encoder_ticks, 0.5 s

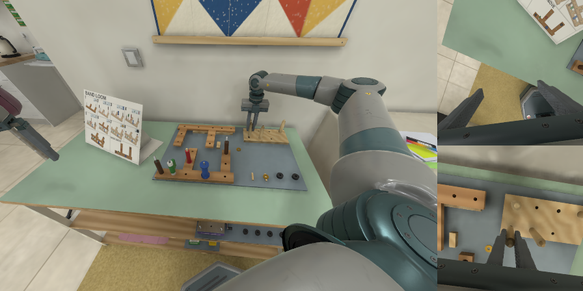R joints 96 62 -101 85 -87 84 -125, 624 -505 93, 0 0 -100, -54 -84 0, 19. L joints 108 49 -95 91 102 -98 43, 632 335 252, 0 0 -100, 0 -100 0, 128. Torso joints 654. Base. Head -28 43. Camera 126 -40 584, 64 -34 -69, -47 -88 0
3139,2752,894,3012,1063,3005,624,19,3272,2601,966,3086,3207,935,2537,128,654,0,0,2048,1730,2541

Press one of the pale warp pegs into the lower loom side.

3181,2666,904,3071,1089,3041,766,0,3272,2601,966,3086,3207,935,2537,128,653,0,0,2048,1730,2541
